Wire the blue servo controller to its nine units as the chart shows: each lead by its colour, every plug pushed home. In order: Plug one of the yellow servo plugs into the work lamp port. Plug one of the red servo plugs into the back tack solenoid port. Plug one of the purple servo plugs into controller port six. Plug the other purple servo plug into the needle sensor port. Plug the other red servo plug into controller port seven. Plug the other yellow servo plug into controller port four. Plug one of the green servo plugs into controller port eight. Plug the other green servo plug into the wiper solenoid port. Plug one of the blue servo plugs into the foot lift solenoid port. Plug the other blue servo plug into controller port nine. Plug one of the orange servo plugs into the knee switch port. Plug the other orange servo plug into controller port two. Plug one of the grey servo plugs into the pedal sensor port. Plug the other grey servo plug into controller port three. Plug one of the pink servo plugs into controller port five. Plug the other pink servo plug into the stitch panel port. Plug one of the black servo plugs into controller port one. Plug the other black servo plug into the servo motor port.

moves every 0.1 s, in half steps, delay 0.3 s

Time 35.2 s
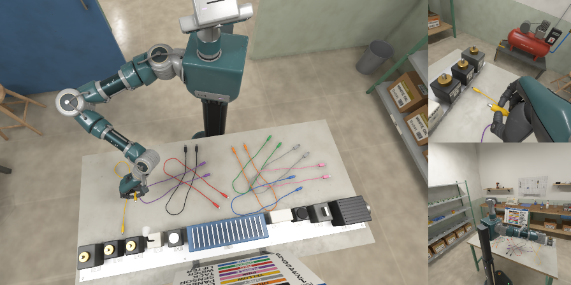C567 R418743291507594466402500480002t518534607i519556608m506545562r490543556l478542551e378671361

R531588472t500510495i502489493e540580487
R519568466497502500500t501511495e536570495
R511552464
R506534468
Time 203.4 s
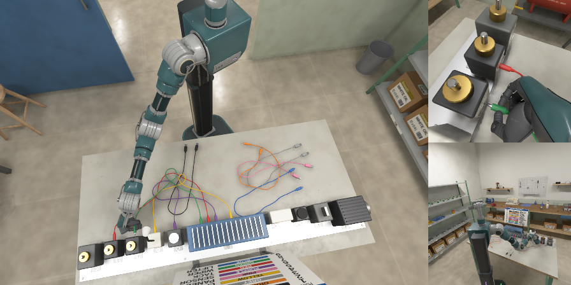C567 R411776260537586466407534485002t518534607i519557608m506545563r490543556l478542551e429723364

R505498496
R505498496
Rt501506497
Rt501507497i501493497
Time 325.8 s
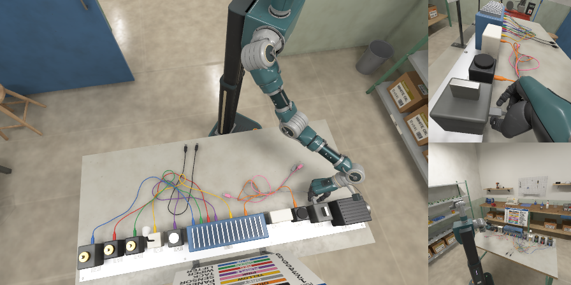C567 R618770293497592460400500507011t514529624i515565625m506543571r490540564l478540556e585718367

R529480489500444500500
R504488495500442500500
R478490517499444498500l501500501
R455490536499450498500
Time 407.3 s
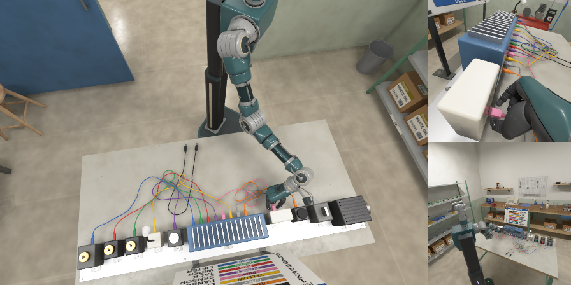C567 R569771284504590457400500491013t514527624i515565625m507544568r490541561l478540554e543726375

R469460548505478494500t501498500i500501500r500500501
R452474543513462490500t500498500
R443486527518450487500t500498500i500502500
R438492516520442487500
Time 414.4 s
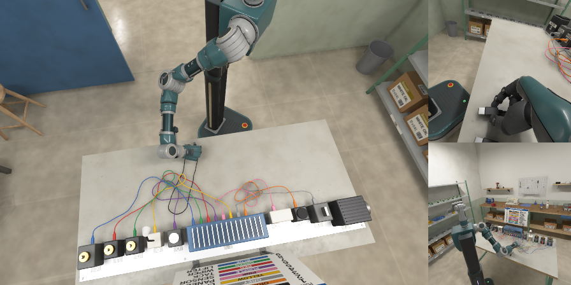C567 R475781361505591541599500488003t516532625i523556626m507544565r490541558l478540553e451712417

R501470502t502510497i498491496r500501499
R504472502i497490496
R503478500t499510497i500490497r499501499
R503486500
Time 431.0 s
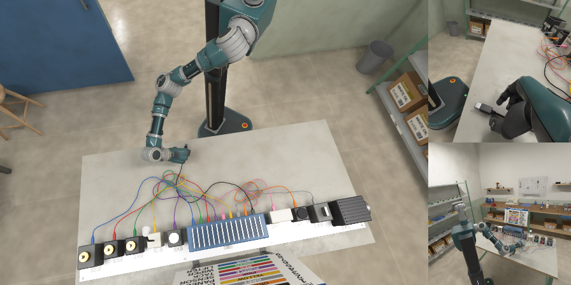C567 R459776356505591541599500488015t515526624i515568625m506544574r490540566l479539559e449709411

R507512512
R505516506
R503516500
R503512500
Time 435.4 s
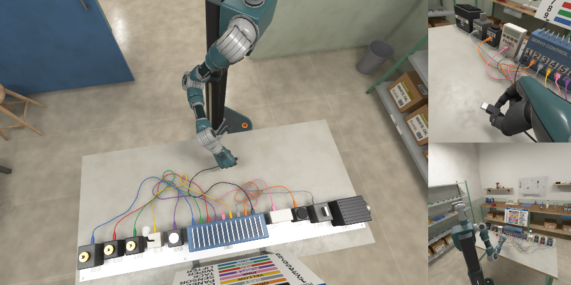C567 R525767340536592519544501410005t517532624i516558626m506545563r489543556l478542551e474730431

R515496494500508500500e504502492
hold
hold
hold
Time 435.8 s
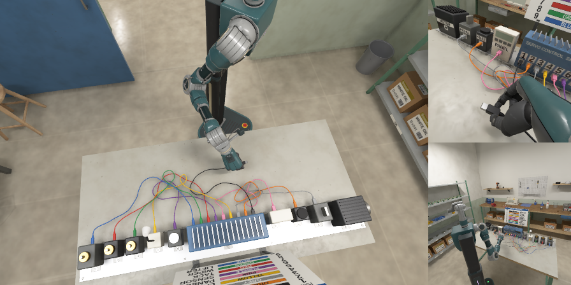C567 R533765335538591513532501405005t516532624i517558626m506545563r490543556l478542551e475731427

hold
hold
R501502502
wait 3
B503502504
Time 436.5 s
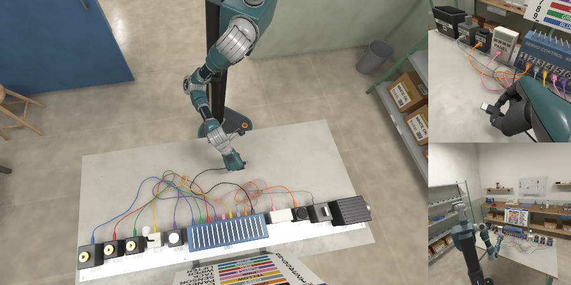C567 R533766335539591513531500405005t516532624i517558626m506545563r490543556l478542551e475732427

B511506515
B523513531
R510500500 B535520547
B544527560
B550531569
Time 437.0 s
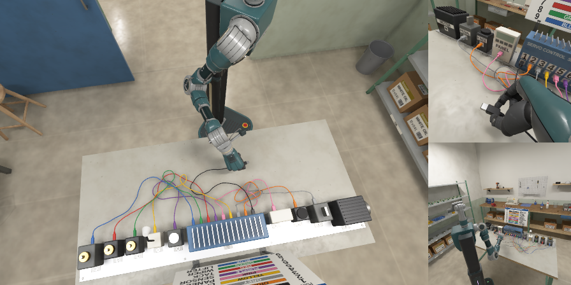C567 R536766335539591514533500406005t516532624i517558626m506545563r490543556l478542551e477732426

B553533573
B552533573
B549531569
B543527561
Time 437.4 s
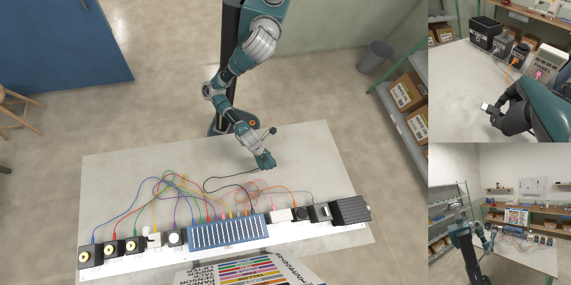C567 R577766339536591520548501412005t516532624i517558626m506545563r490543556l478542551e504732420

B536521549
R496498501 B525515535
Ri501492497 B513508518
hold
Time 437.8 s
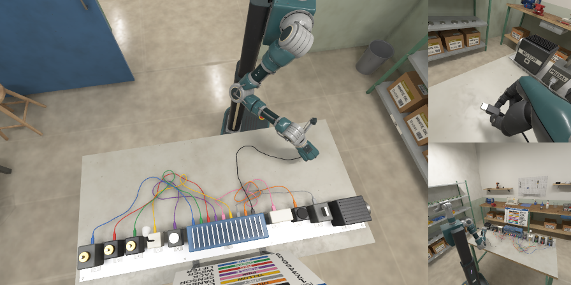C567 R625766354531591526564501423005t516532624i517558626m506545563r490543556l478542551e536732418

hold
hold
hold
hold
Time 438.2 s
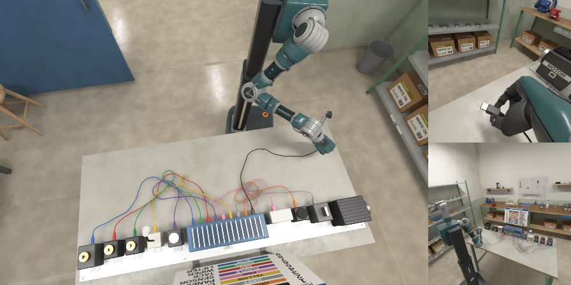C567 R640766361529591528569501428005t516532624i517558625m506545563r490543556l478542551e547731419

hold
hold
hold
R500500500500502500500
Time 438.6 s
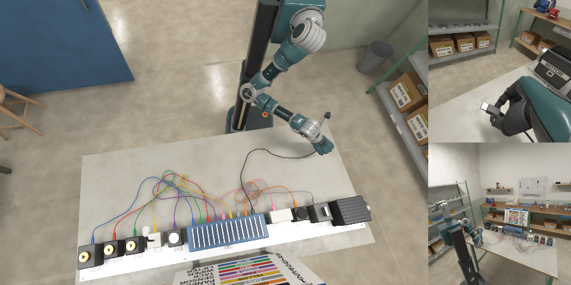C567 R638766360529591528569500428005t516532624i517558625m506545563r490543556l478542551e547732419

R504500495500510500500e496498495
R505500486500518500500e494496492
R505500479500528500500e501498494
R507502475500536500500e510506500
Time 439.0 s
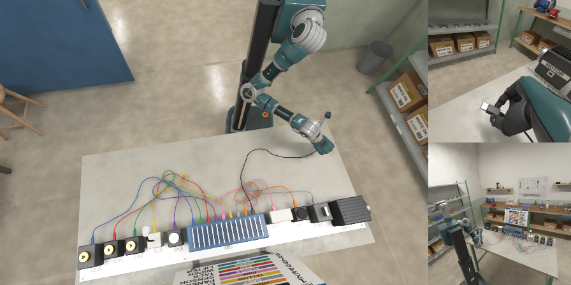C567 R639766360529591528569501427005t516532624i517558625m506545563r490543556l478542551e547732419

R510502473500538500500e513508498
R511502472498538501500e515508494
R510502470498540501500e516506491
R509502471500540500500e519508488
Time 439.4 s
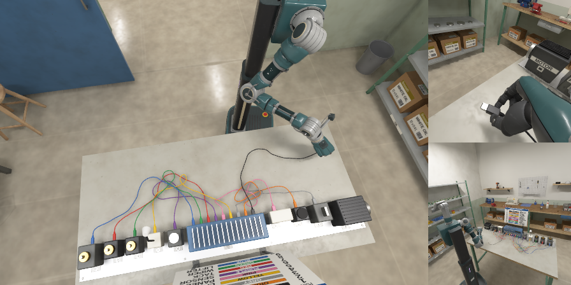C567 R640766356534591523554501416005t516532624i517558625m506545563r490543556l478542551e547732418

R509502471500540500500e522508486
R511502472500540500500e524508482
R511500472498540501500e526508478
R511500472498540501500e525508474
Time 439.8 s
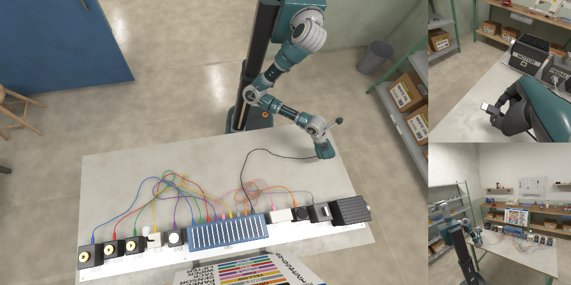C567 R642766349539591512528501404005t516532624i517558625m506545563r490543556l478542551e550733417

R510502473500540500500e527506470
R510502473500540500500t501509497i500493498e537510475
R510502473500540500500e541510475
R510500473500540500500t502510497i501492498e546510478
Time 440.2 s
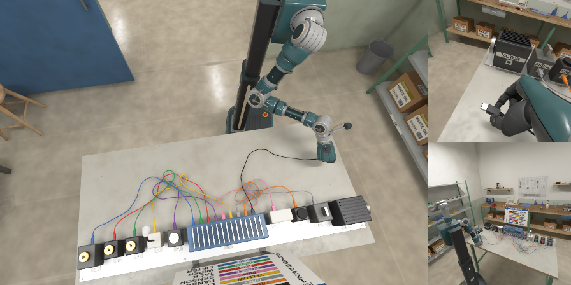C567 R644767342540591500500500400005t516532624i517558625m506545563r490543556l478542551e556735413

R508500474498538501500t501508498e556514488
R509502476498538501500e566518501
R509502478500540500500i501491497e570516503
R506502478500540500500
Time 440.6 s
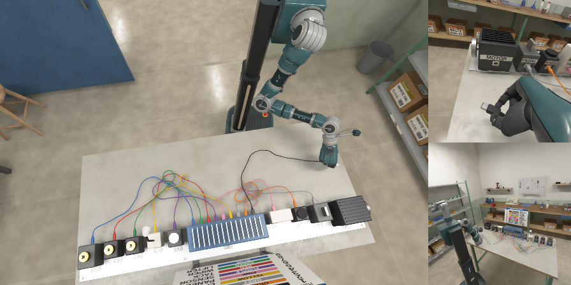C567 R646767335539591489471501404004t516533624i516559626m506545563r490543556l478542551e563737408

R505502479500540500500
R503502480500540500500
R502500483500540500500
R502500486501540502500
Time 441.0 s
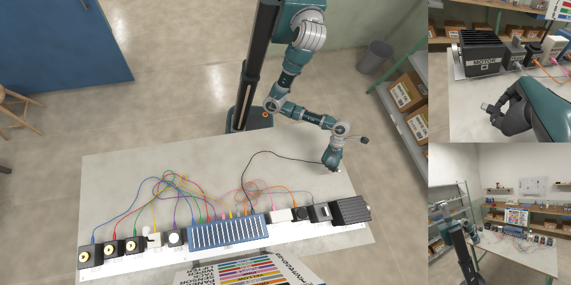C567 R648768330535591478446500416005t516532624i516559626m506545563r490543556l478542551e577740409

R502500489501540502500e559496489
R499500488498540501500
R496500488498538501500
R496500488500538500500
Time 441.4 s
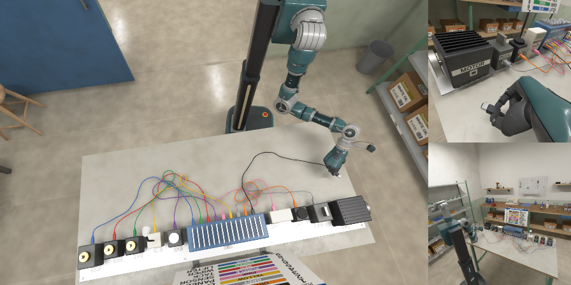C567 R648768325527591469424500435005t516532624i516559626m506545563r490543556l478542551e591741409

R496500485500540500500
R497502482500538500500
R497504475500532500500e553478478
R493504468500524500500e544478472
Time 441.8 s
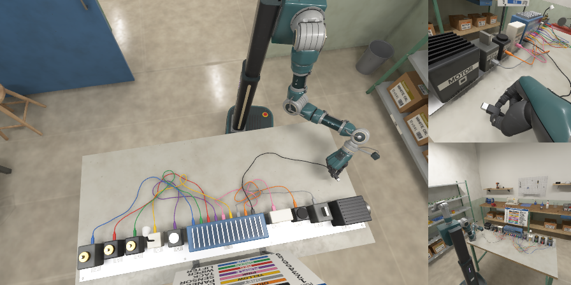C567 R648769322517591463409500458005t516532624i516559626m506545563r490543556l478542551e602739407

R495504466500514500500
R494504472
R496502485
hold
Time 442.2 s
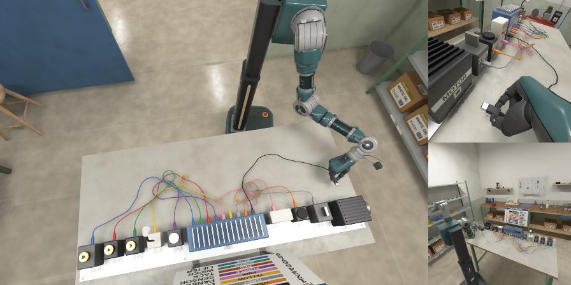C567 R647770317508591460402500481005t516532624i516559626m506545563r490543556l478542551e613735403

hold
hold
hold
hold
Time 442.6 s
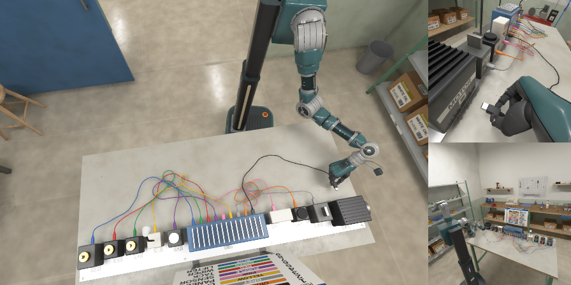C567 R646771312507591460401500483005t516532624i516559626m506545563r490543556l478542551e614734400

R496498501t499508498
hold
hold
hold
hold
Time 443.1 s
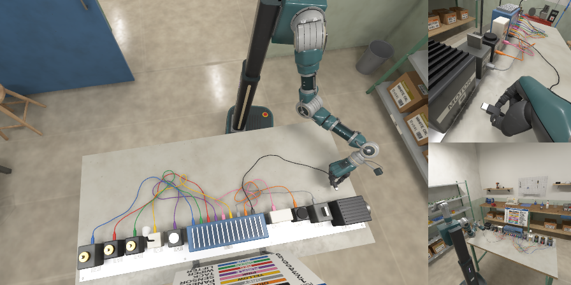C567 R646771312507591460401500483005t515532624i516559626m506545563r490543556l478542551e614734400

R501498494
R503498488500502500500t502508498
R503498480500504500500
R502498479500504500500
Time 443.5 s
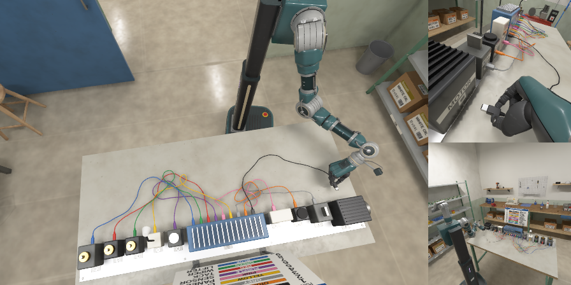C567 R646771312507591460401500483005t514532624i516559626m506545563r490543556l478542551e614734400

R502496476500504500500
R503498478499504498500
R505498476
R503498478
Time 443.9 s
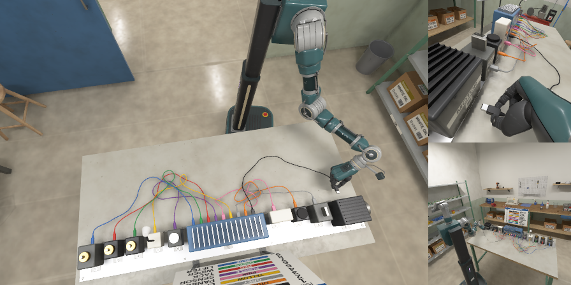C567 R647771308506591460401500485005t515532624i516559626m506545563r490543556l478542551e617732396

R502498483
R502498489
R500496493500500500500
R499498496
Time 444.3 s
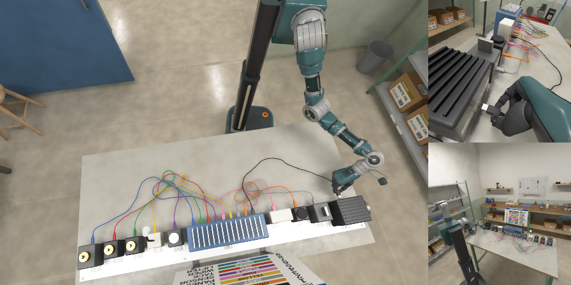C567 R648771303505591460401500487005t515532624i516559626m506545563r490543556l478542551e619728392

R500498497
R502498496
hold
Rt503510497i502490497
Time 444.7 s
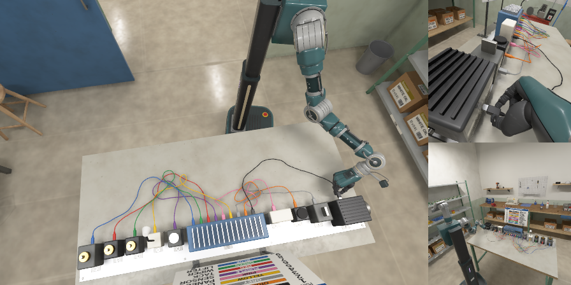C567 R649771301505591460401500487005t515532624i516559626m506545563r490543556l478542551e620727390

Rt503512496i502488496
Rt503514495i503486495
Rt503519493i503480492
Rt505529487i506469485m500500501
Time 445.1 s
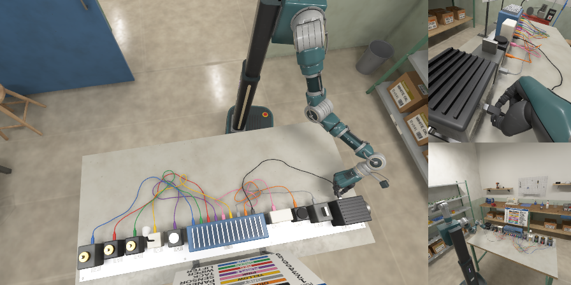C567 R649771300505591460401500487004t515533624i516559626m506545563r490543556l478542551e621726389

Rt506535483i508464480
R499496498500502500500t506535482i508464479
hold
R499496498499504498500i508464479m500500499
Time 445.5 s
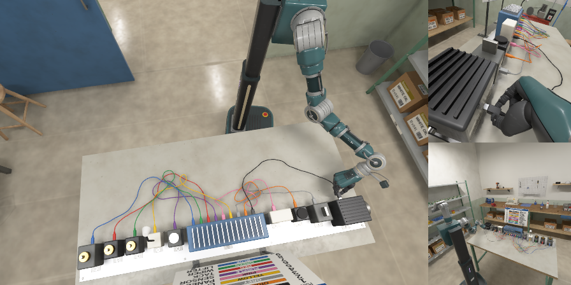C567 R649771300505591460401500487003t515534623i516559626m506545563r490543556l478542551e621726389

R500498497499508498500i508463479
R501498494500510500500
R500496493500510500500
R501496492499514498500
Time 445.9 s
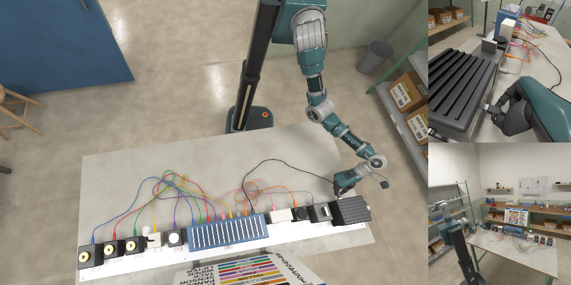C567 R649771300504591460401500489002t515535623i516559626m506545563r490543556l478542551e621726389

R502498489499518498500
R503498488500520500500
R502496486498520501500
R501496484497512500500
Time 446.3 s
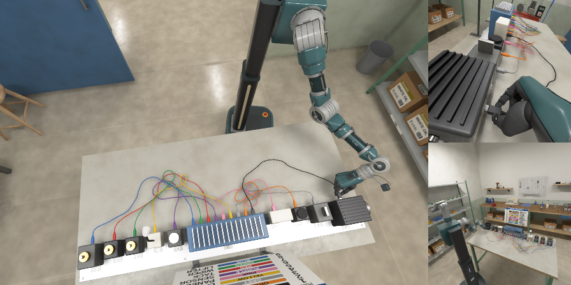C567 R649771299501592460400500499002t513535623i516559626m506545562r490543556l478542551e625723386

R501496484
R501496482
R501496482499500498500t512532484
R500496487
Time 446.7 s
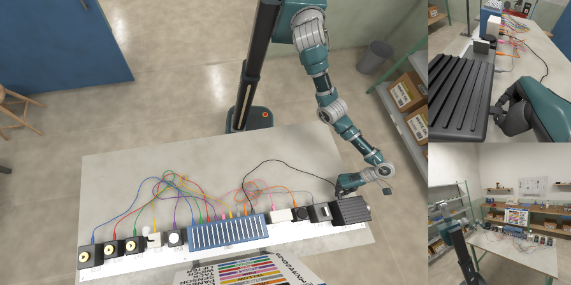C567 R650771298496592460400499509001t510536622i516560626m506545562r490543556l478542551e630716382

hold
hold
R500496493t515532484
R497496500
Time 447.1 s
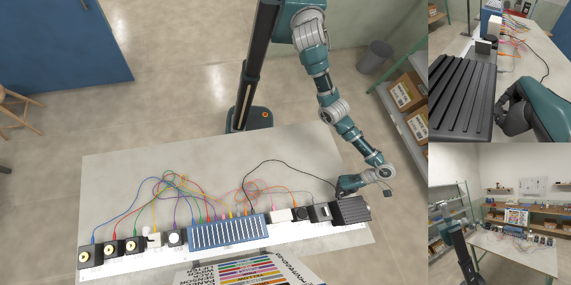C567 R650771297496592461400500510000t509537622i515560626m506545562r490543556l478542551e630714380

R495498504
R495498506t511525490i506471487
Rt503509497i501490497
Rt499500500i500501500
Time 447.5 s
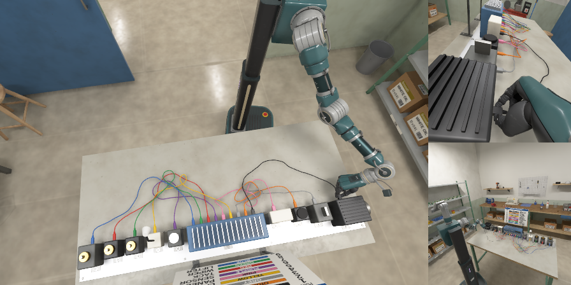C567 R650771297496592460400500510001t511536622i516559626m506545562r490543556l478542551e630715380

Rt499500499i500502500
Rt500499500i500502500
Rt500499500i499502500
Rt500497500i499503500
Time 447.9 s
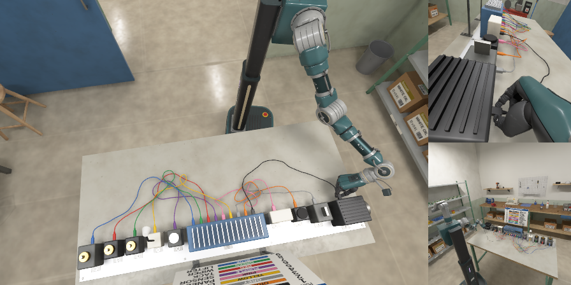C567 R649771297496591460400500509004t510534623i515561626m506545562r490543556l478542551e629717382

hold
Rt501498499
Rt503499500i500501499m500499504r500498503l500499503
R499494506t504499501i500500499r500499503
R497480512t504499502m500499508r500498506l501498506
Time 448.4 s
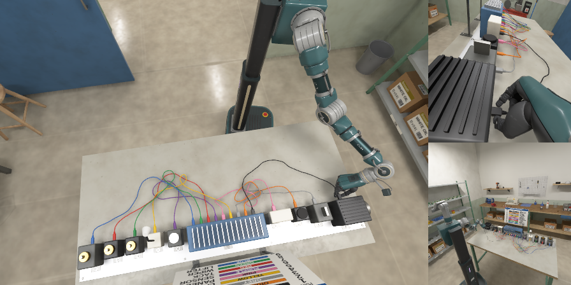C567 R649771297496591460400500510009t509531623i515564626m506545562r490543556l478542551e629717382

R493462525t503496502i500503500r500499504
R489452546r500500504l500500503
R487448567t501496500m500500502r500500502l500500502
R484446586t500492500i500507500m500500502r500500502e495542571
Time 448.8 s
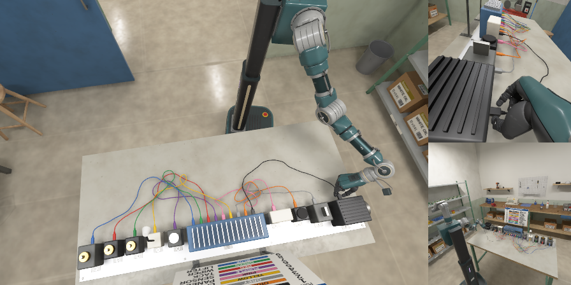C567 R649769298496592460400500509010t513530623i515565625m507543567r490542560l478540555e629718383

R483446595t500493500m500500502r500500502e510536587
R482450590m500500502r500500502l501500501e510528580
R484456579r500499501e507518567
R486464565r500499501e514510559
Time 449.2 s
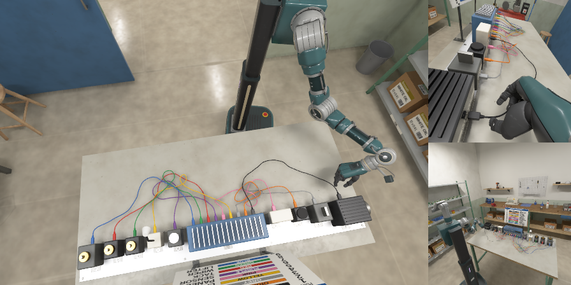C567 R647759310497591460400501509017t515524624i515570625m507543572r490541564l478539558e625726394

R488472554e519502553
R493478540e518498541
R496484528e515496526
R496492515e510498513
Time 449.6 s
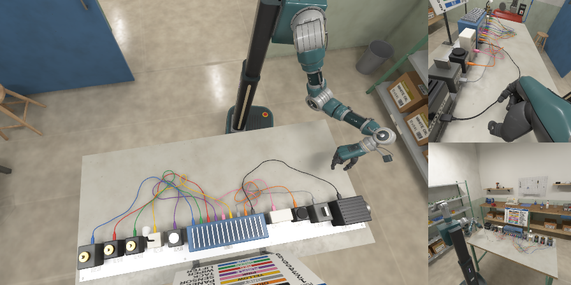C567 R644750327497592460400501509024t515520624i515574625m507543574r490540566l479539559e627731410

hold
hold
hold
hold
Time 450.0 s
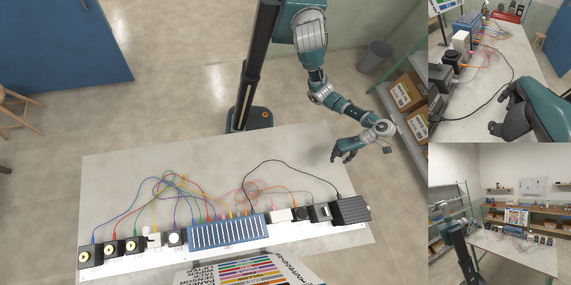C567 R643747333497592460400501509025t515519624i515574625m507543574r490540566l479539559e630731417

hold
hold
hold
hold
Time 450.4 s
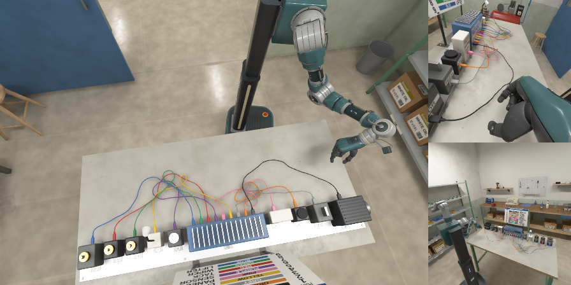C567 R643747333496592460400500510025t515519624i515574625m507543574r490540566l479539559e630731417

hold
hold
hold
hold
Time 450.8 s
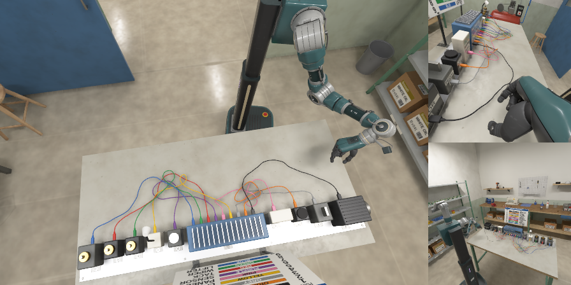C567 R643747333496592460400500510025t515519624i515574625m507543574r490540566l479539559e630731417

done
